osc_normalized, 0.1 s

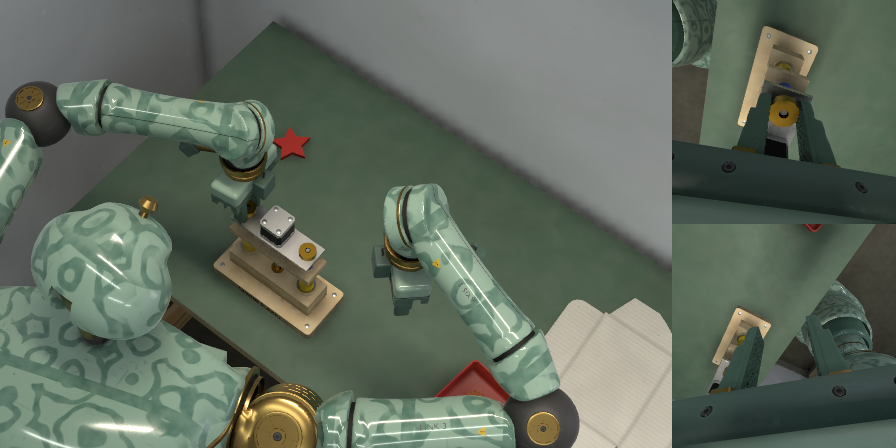R 345 -322 286, 0 1 -100, -92 -40 0, 42. L 457 -51 194, 1 0 -100, 97 -22 1, 25. Base. Camera -310 -382 1578, 49 12 -86, 31 -95 4

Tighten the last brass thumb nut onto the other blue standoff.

[0.000, 0.000, 0.000, 0.000, 0.000, 0.000, 0.23, 0.001, 0.000, 0.000, -0.003, 0.012, -0.364, 1.00, 0.000, 0.000, 0.000]
